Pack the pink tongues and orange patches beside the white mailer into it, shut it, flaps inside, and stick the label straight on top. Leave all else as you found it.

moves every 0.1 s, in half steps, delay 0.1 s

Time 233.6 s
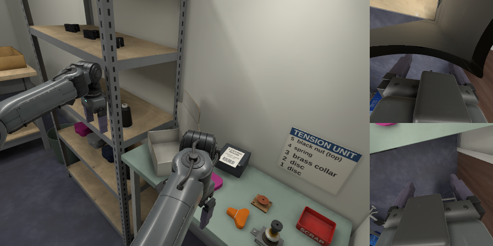C531 R508625338500600500574500433094e480572252 L418618423500600500574500433094e389571337

hold
R520482485505502494500 L515486484507500495500
R550456464513508484500 L538466459516500487500
R570442443518510478500 L553458438520500482500
R575438440520510478500 L557454436521500481500
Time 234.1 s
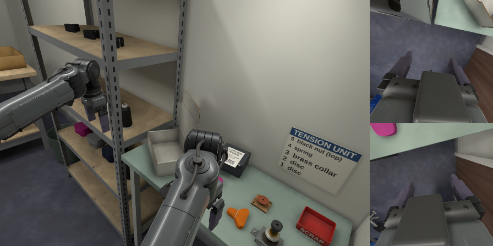C531 R517617330510599508571498430094e482574241 L425612415508599510574500433094e389574326

R573436446520510478500 L555450442522500479500
R573434446519510477500 L555450442522500479500
R575434443518510478500 L555450439521500481500
R574434444518510478500 L555450439521500481500
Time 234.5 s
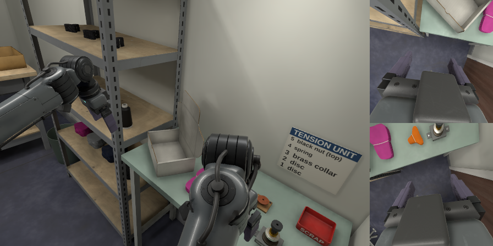C531 R534603318528594521565498424094e486575225 L437600402523594526574500433094e388576309

R571434447519512477500 L555450442522500479500
R571434444519512477500 L555450442522500479500
R569438447519510480500 L553452445520500482500
R561446454517508483500 L546456453518500484500
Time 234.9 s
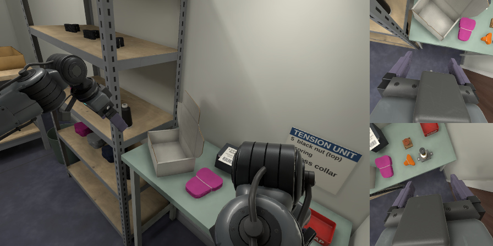C531 R550588306545584531558499419094e487573212 L449589388536584541575500433094e373575303

R552452462514508483500 L540460460515502484500
R533470475 L524478473509502489500
R514490489501502496500 L510494488
R501498498501500498500
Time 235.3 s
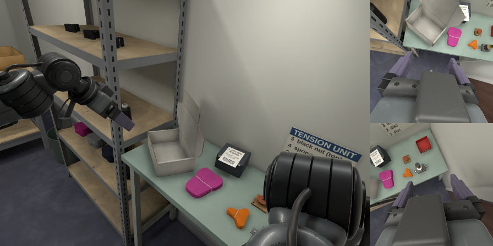C531 R557581300552578535555500417094e485573209 L454584382542578547574500433094e359573312

hold
hold
hold
B500505501
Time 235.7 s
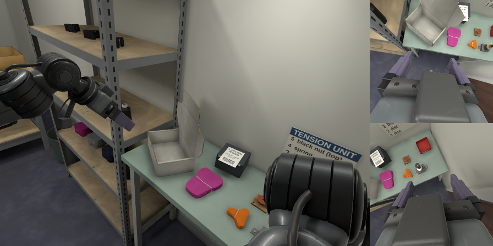C531 R557581300553578535555500417094e485572208 L454584382543578546574499433094e360573311

B500514503
R496502505 B500525506
B500535509
B500544511
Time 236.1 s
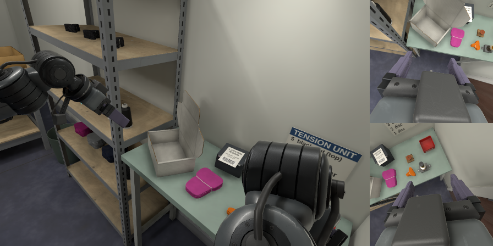C531 R549581309552578536557500418094e478572216 L445584390542578547575499434094e352573317

B501551513
B502557515
B502562516
B503565516
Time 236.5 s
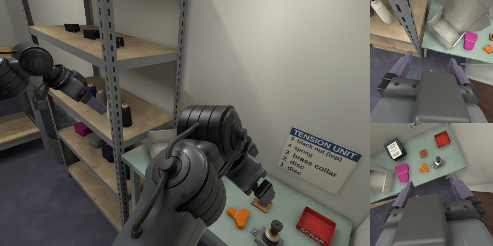C531 R528581332550578538560500420094e462572236 L421584408540578549578499438094e331573331

B503566516
B503565516
B502562516
B502558515
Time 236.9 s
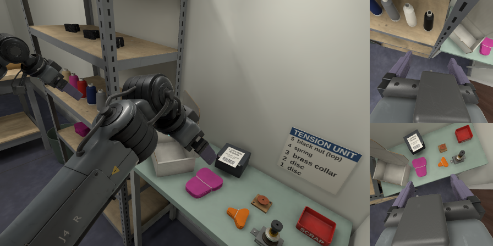C531 R504581357548578541564500423094e443572258 L393584428537578551581500442094e307573346

B502552513
B502544511
B502535509
B502526506
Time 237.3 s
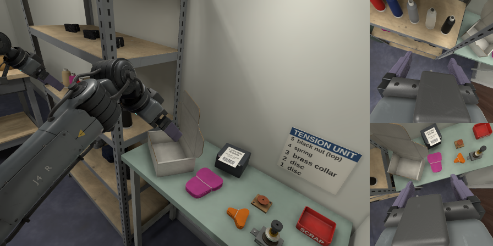C531 R486582374547578542567500426094e429572273 L372584441535578552583500444094e290573356

B501516504
hold
hold
hold
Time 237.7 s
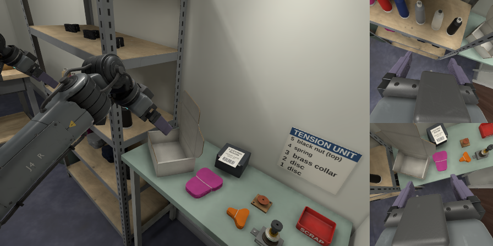C531 R482582378547578543567500426094e426572276 L368584443535578552584499445094e286573358

hold
hold
hold
hold
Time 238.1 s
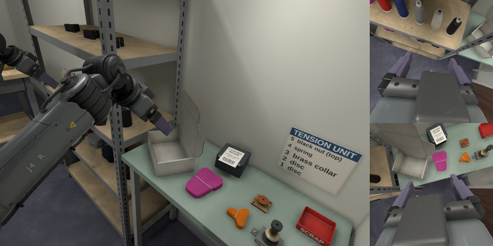C531 R482581377547578543568500426094e426572276 L369584443535578552584499445094e286573358

R500504500 L500504500
R500512500e500512500 L500512500e500512500
R500524500e499528502 L500524500e500528500
R500536500e499540502 L500536500e499538502
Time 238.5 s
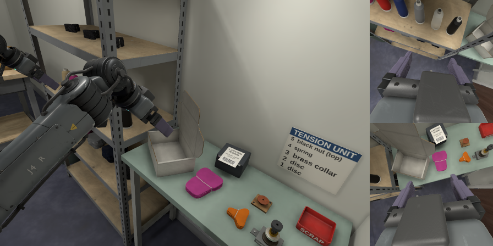C531 R482585377547578543567500426094e426575276 L369587443535578552584499445094e286576358

R499546502e503540497 L500546500e500542497
R500552500e506538492 L500552500e504542493
R501548498e505538494 L500548500e504540493
R500542500e500540497 L500542500e500540497
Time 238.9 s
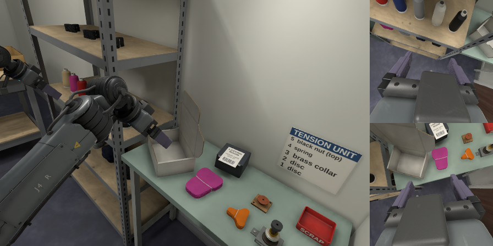C531 R482595377547578542567500426094e427584275 L369598443535578552584499445094e287585357

R499538502e496542502 L500536500e497540503
R497538500e499542502 L498538499e499540502
R501538498e501540498 L500540500e500540500
R501540498e501540498 L501542498e500540500
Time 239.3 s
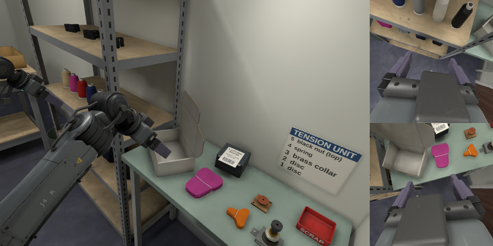C531 R482604377547578543568500426094e426593275 L369607443535578552584499445094e286594357

R500540500e500540500 L500540500e500540500
R499540502e499540502 L500538500e500540500
R500540500e500540500 L500538500e500540500
R500540500e500540500 L500538500e500540500
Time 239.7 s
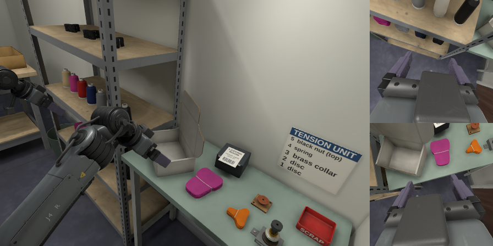C531 R482612378546578543568500426094e426600275 L369614443535578552584499445094e286601357

R501538498e500540500 L500538500e500540500
R500538500e500540500 L500540500e500540500
R500534500e499542504 L500534500e499540504
R500522500e495540509 L500524500e500536510
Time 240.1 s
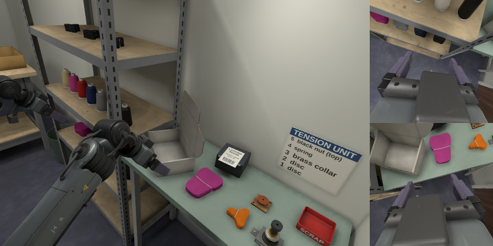C531 R482621377547578543568500426094e426611275 L369624443535578552584499445094e286612358

R500510500e496522507 Le499520507
hold
hold
R500502500
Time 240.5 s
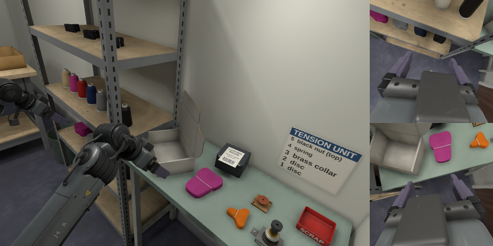C531 R482622377547578543567500426094e426614276 L369625443535578552584499445094e286614359

hold
R500502503500500500471
R504512529500510503500
R512528561499524504500
R522538577496532505460
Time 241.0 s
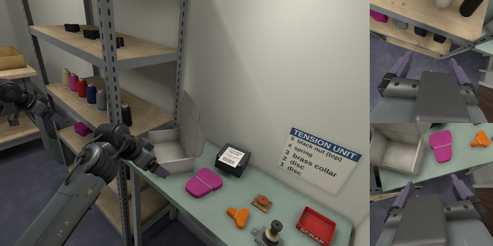C531 R482625382548578540563501423084e440610278 L368625443535578552584500445094e286614359

R523542583496536505462
R515544587498538506474
R515544587498536506500
R513532567498528506500
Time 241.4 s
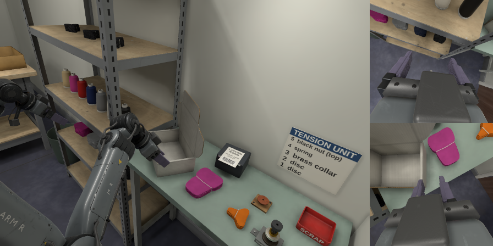C531 R488634400554581523539500408036e456603301 L368625443535578553584500445094e286614359

R506512531
hold
hold
hold
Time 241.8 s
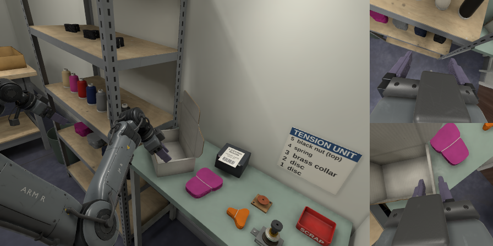C531 R489637406554582518531500405036e456602307 L369625443535578552584499445094e286614358

R516528508
R534554512500500500497
R536558509
R531544510
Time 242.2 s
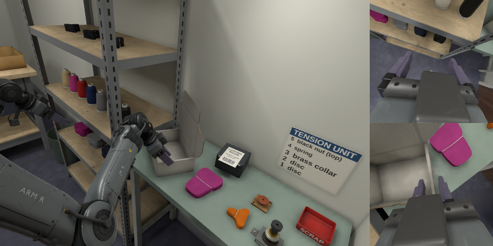C531 R493643408554582518531500405036e455603308 L369625443535578552584499445094e286614359

R518526507500500500472
R506510502
R500502500
hold
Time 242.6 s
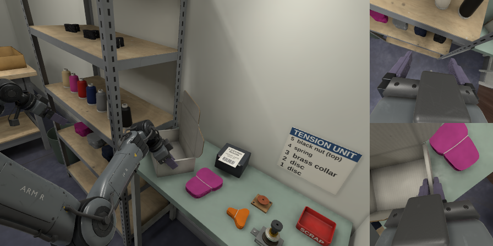C531 R497649409554582518530500405014e454603310 L369625443535578552584499445094e286614358

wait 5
R498502499
hold
hold
R501500498500496500500
R506498499500490500500
R516498500501478498500
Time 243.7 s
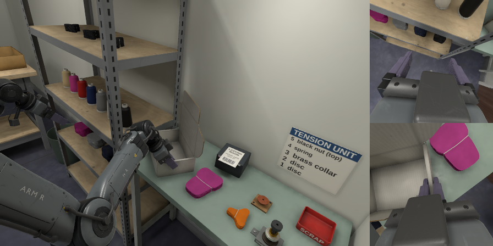C531 R497649409554582519533500405014e454603309 L369625443535578552584499445094e286614358

R523498501501466498500
R527498501500458500500
R526498506500454500500
R522498508500456500500
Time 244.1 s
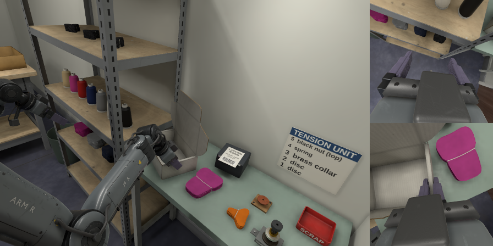C531 R501649409548582530553500415014e451606305 L369625443535578552584499445094e286614358

R519500508500460500500
R512502504500474500500
R506502502500488500521
R502502501500496500500
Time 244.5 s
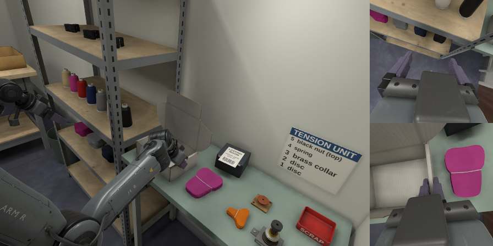C531 R505649411538582543575500434014e448607305 L369625443535578552584499445094e286614358

R502502501500498500500
hold
hold
hold
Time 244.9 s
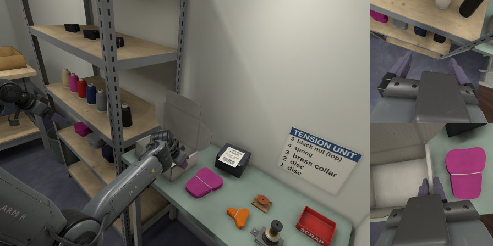C531 R506649411537582544577500436031e448607305 L369625443535578552584499445094e286614358

hold
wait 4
R500498500
hold
hold
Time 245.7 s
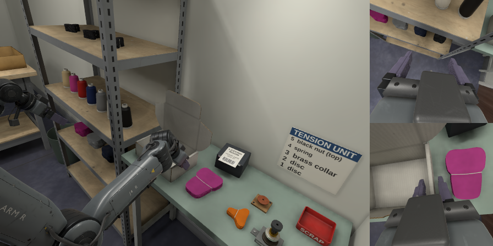C531 R506649411537582544576500436035e448607305 L369625443535578552584499445094e286614358

hold
R488470483502504501500
R478442467502510501505
R485448465505522504500
R500466472508536506511
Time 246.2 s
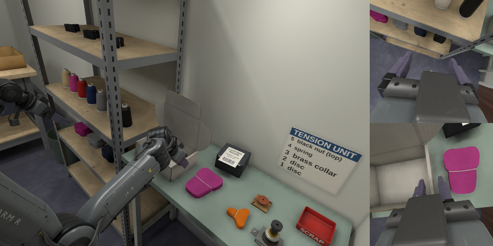C531 R503641406539582543573501431035e444609302 L369625443535578552584499445094e286614358

R511478478509546508500
R516488480511552509506
R518494481511556509500
R517496483511556512506
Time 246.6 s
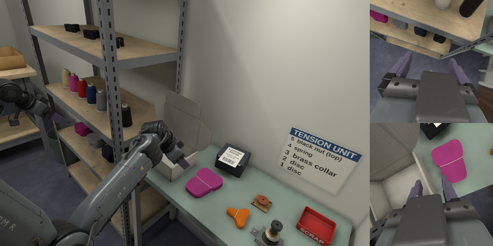C531 R505637402546581535548510413052e445609300 L369625443535578552584499445094e286614358

R517498483511554512500
R515498484512554510506
R515500484512554510500
R514500483511552512506
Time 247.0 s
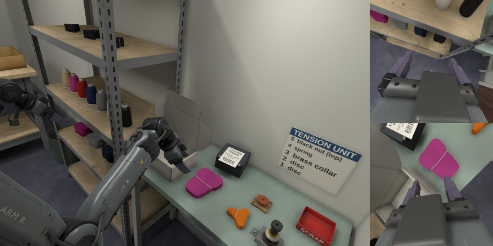C531 R509637397552583520501522403064e451606303 L369625443535578552584500445094e286614358

R513500484511552512500
R513502484511554512506
R511502486511554512500
R511502486513554513506
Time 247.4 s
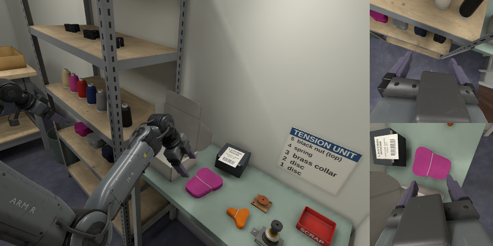C531 R511637394550586508465528411076e453604306 L369625443535578552584499445094e286614359

R509504486513554513500
R507504488510552513507
R509504489510552513500
R509504489513554513505
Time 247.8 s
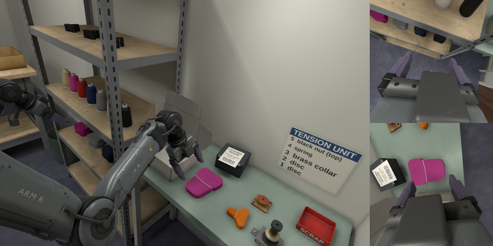C531 R514638391541591496426530440089e455601314 L369625443535578552584500445094e286614359

R506504489511554514500
R505504491510552513500
R507504495510552513500
R507504495510554513500
